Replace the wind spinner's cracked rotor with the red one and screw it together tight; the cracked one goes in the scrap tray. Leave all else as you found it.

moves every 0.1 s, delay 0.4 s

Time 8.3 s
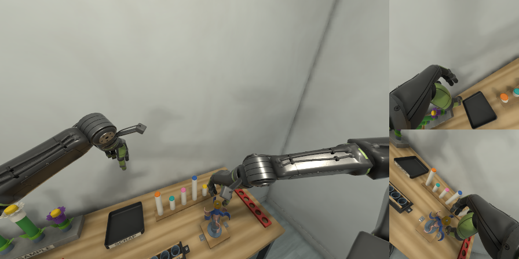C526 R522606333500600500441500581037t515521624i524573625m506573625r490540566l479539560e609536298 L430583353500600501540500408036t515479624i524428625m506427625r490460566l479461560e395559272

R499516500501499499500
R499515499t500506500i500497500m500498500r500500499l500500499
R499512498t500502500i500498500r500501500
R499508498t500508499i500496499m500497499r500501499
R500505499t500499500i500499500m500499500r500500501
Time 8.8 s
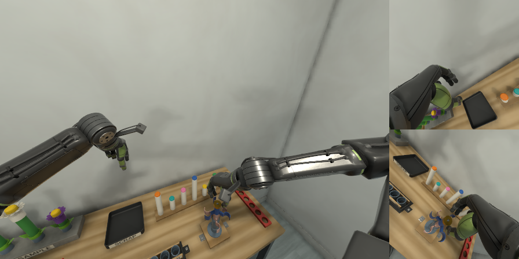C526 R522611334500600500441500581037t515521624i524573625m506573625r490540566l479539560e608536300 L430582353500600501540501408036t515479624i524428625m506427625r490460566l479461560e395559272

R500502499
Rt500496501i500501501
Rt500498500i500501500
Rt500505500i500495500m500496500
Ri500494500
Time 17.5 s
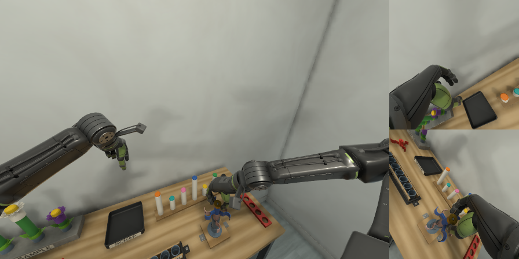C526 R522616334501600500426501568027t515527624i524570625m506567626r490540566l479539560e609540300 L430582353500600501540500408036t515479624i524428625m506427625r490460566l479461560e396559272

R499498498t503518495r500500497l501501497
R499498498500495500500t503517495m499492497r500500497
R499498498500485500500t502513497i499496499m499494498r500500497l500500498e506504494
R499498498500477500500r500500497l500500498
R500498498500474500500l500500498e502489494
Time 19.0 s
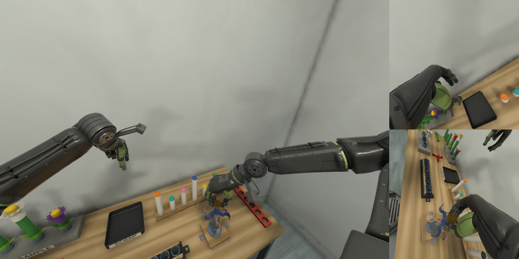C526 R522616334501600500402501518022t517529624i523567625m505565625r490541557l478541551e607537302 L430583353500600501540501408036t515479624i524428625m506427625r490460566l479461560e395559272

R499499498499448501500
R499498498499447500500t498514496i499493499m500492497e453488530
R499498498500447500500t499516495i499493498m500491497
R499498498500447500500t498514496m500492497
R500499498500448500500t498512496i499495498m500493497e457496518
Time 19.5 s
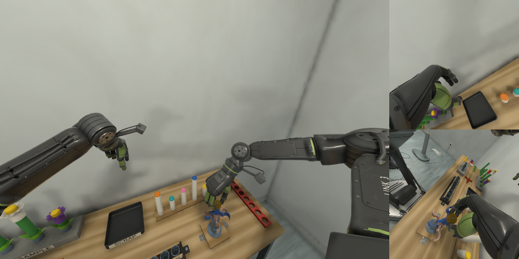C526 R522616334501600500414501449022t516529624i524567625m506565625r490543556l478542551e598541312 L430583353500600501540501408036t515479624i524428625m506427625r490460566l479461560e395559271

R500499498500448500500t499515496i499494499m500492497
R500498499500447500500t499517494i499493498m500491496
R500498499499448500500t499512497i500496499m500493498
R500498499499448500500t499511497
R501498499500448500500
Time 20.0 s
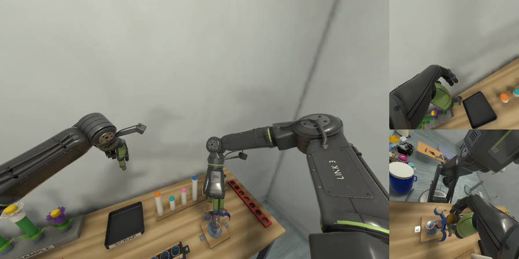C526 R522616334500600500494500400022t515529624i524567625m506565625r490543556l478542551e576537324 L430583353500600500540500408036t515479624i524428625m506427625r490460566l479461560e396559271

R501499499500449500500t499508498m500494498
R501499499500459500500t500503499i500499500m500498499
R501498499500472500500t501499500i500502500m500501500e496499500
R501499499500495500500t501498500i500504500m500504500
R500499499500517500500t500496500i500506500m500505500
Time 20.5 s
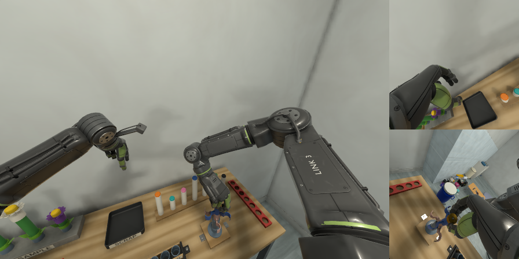C526 R522616334500600500579500439022t514529624i524567625m506566626r490543556l478542551e561534328 L430582353500600501540500408036t515479624i524428625m506427625r490460566l479461560e396559271

R500499499501536499500t500494500i500504501m500506500r500498503l500500503
R500499499501547499500r500498507l500499503
R500499499501552500500r500500505l501498506
R500499499501553501500m501500500r500500502l500499503
R501499498500552500500r500500502l500500503
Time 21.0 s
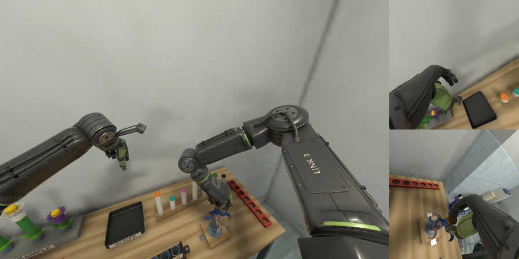C526 R522616334500600500594500466030t515525624i524571625m506569626r490543556l478542551e560533328 L430582353500600501540500408036t515479624i524428625m506427625r490460566l479461560e396559271

R501499498500552500500l500500502
R500499499501552500500r500500502
R500499499501552500500r500500502
R500499498501552500500l500500501
R500498498501552500500
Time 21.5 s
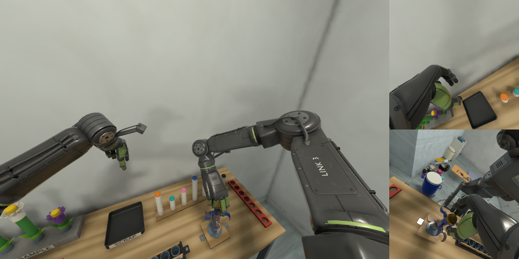C526 R522616334501600500529500404037t515521624i524573626m506573626r490541562l478540557e569537327 L430582353500600501540500408036t515479624i524428625m506427625r490460566l479461560e396559271

R500498498501552500500r500499501
R500498499501551500500l501499501
R499499499501550500500
R499499499501548500500e523494475
R499498498500542500500
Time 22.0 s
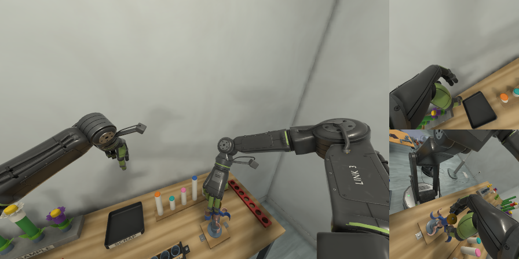C526 R522616334501600500437501422037t515521624i524573626m507573626r490541565l478540559e590539317 L430582353500600501540500408036t515479624i524428625m506427625r490460566l479461560e396559271

R499497498500534500500
R499498499501531500500
R500499499501526500500e479457497
R500498498500514500500e492481498
Re507510499
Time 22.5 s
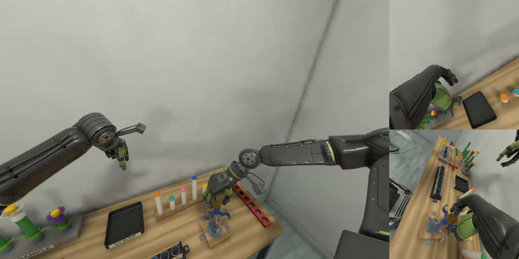C526 R522616334501600500400501500037t515521624i524572626m507573626r490540566l479539560e605537304 L430582353500600501540500408036t515479624i524428625m506427625r490460566l479461560e395559271

Re515524499
R501500499500501500500t500504501i500494500m500494500e514525499
R500500498500509500500e511519498
R499499497500518499500t500505500i500494499m500494499e509518498
R498499497500523499500t500506500i499499500m500494500e509523499
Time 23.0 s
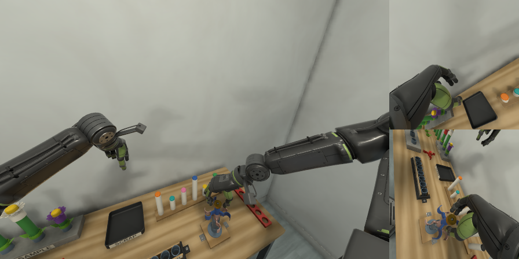C526 R522616334500600501406500534037t515521624i524572626m507573626r490540566l479539560e603526301 L430583353500600501540500408036t515479624i524428625m506427625r490460566l479461560e396559272

R498499498500525500500t500506500m500499500e508524501
R499499498500526500500t500502500
R500499499501526500500t502506498i500496499m500495498l500500499
R499499499501518500500t503514496i499492498m499490497r500500497l500500498
R498498499500508500500t503517495i499490497m499489496l501500497
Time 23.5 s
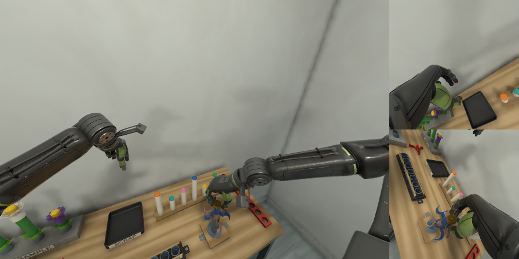C526 R522616334501600500416501554026t515526625i524567625m507567626r490540566l479539560e609538300 L430583353500600501540500408036t515479624i524428625m506427625r490460566l479461560e395559271

Rt502514496i499493498m499492497r500500497
Rt502516496i499493498m500492497r500500497l501501497
Rr500500497
Rr500500497l500500498
Rr500500497l500500498
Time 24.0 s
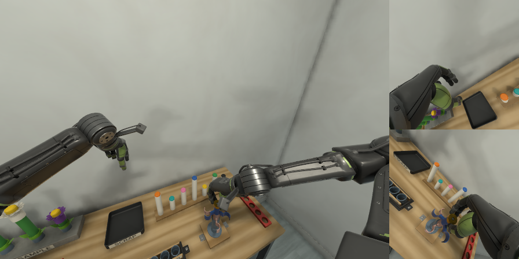C526 R522616334501600500441500580022t515528624i523565625m506565626r490540564l479539558e607541303 L430583353500600501540500408036t515479624i524428625m506427625r490460566l479461560e395559271

R499497498
Rr500501498l500501498
Rt502516495l500501498
Rt503518494i499492498m500491496r499501498
Rt503521494i499491498m500490496r499501499l500501499
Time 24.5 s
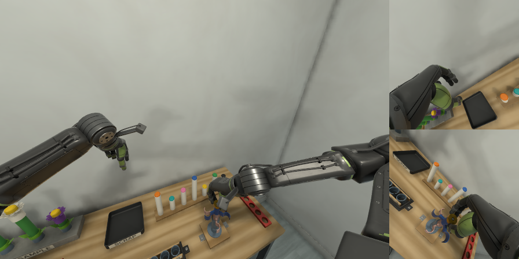C526 R522616334501600500441500580022t514528624i523565625m506565625r490540559l479539554e607541303 L430583353500600501540500408036t515479624i524428625m506427625r490460566l479461560e395559271

R498498498500497500500t503522493i499490497m500489495
R499498498500487500500r500502499l500501499
R499497498500478500500
R499497498500474501500t503521493m499490496
R499497498500473501500t502516495i499493498m499492497
R499497498500473500500
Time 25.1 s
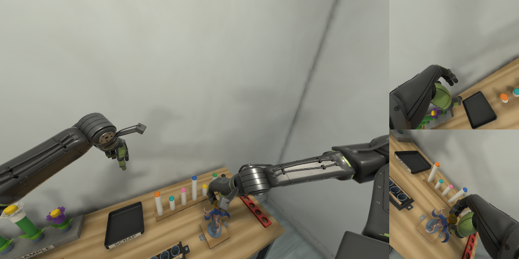C526 R522616334501600500437501578022t515528624i524565625m506565625r490541557l478541551e607541302 L430583353500600501540500408036t515479624i524428625m506427625r490460566l479461560e395559271

R499498499500472500500
R499498499500472500500
R499497499500472501500
R499498499500472501500t500518495i498492498
R499498499500468500500t500520494i498491498m501491497
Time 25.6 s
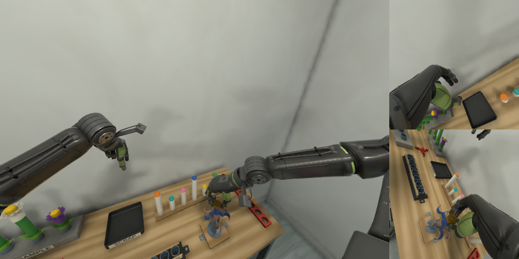C526 R522616334501600500408501540022t516528624i524565625m505565625r490543556l478542551e608537300 L430582353500600501540500408036t515479624i524428625m506427625r490460566l479461560e395559271

R499498498500460500500t499522493i498490497m500491496
R499498498499454500500m500490496
R499498498499450500500
R499498498499447500500e457490531
R499498498499447500500e454487528
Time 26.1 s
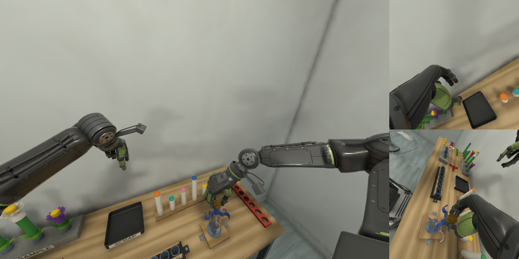C526 R522616334501600501401501486022t517528624i524565626m506564626r490543556l478542551e605541304 L430582353500600501540501408036t515479624i524428625m506427625r490460566l479461560e395559271

R500498498500447500500
R500498499500447500500
R500498499499447499500
R500498499499447499500
R500498499500446499500t498521493
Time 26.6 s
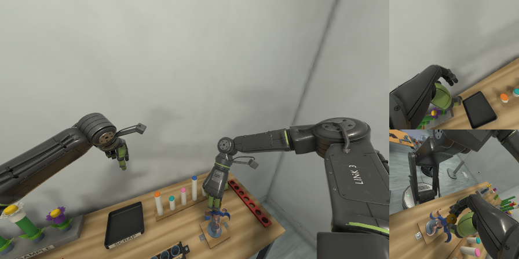C526 R522616334500600500453500412021t517528624i524565625m506564625r490543556l478542551e588538319 L430583353500600500540500408036t515479624i524428625m506427625r490460566l479461560e395559271

R500498499500447499500
R501498499500447499500e472490503
R501497499500446499500
R501497499500451499500t499512496i499493498m500493497
R500498499500461499500t500502500i500499500m500499500e493496500
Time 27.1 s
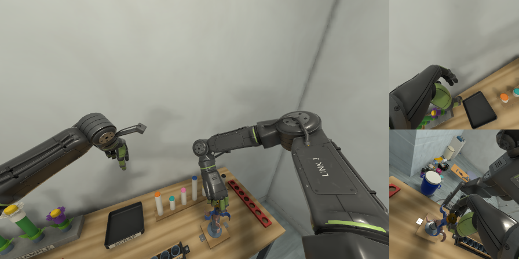C526 R522616334500600500546500411021t516529624i524566625m506565626r490543556l478542551e568537327 L430583353500600501540500408036t515479624i524428625m506427625r490460566l479461560e396559271

R500498499501478500500t501498500i500502500m500501500
R500498500501501500500t501497500i500504500m500503500
R501498500501523500500t500493500i500507500m500508500r500499501l500499501
R501499499500539499500m500507499r500499502
R500500499500549499500t499496500i500503500m500504499r500498506l500499504
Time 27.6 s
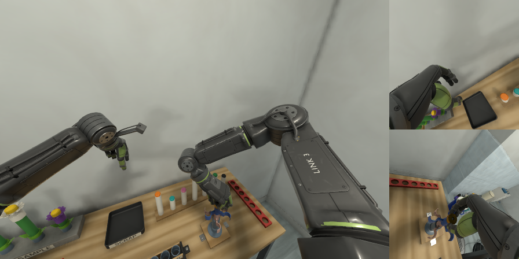C526 R522616334500600500597500474023t515528624i524567626m506566626r490543556l478542551e559533328 L430582353500600501540500408036t515479624i524428625m506427625r490460566l479461560e396558271

R500499499501553500500r500499504l501499503
R500499499501553500500i500499500m500499500l501499506
R501499498501552500500r500498503
R501499498501551500500r500498503l500499504
R500498499501552500500r500499503l500500502
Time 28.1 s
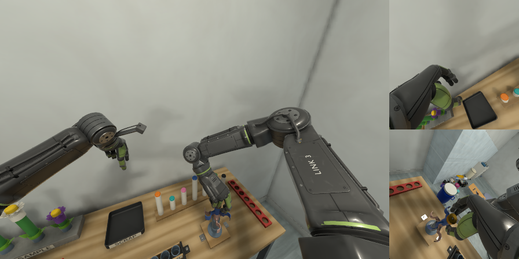C526 R522616334501600500566500425037t515521624i524573626m506574625r490541560l478540553e562535328 L430582353500600501540500408036t515479624i524428625m506427625r490460566l479461560e396558271

R500498499501552500500l500500501
R500499498501553500500r500501501
R500499498501552500500r500501501
R500498498500551500500r500501501
R500498498500551500500
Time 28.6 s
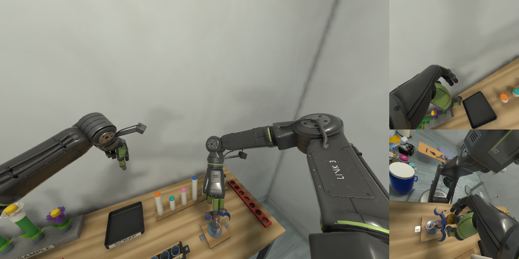C526 R522615334501600501475501403037t515521624i524573626m506573625r490539564l478539559e578537323 L430582353500600501540501408036t515479624i524428625m506427625r490460566l479461560e396558271

R499499499501549500500r500500501
R499498499501546500500
R499498499501539500500
R499498499501533500500
R499499499500530500500
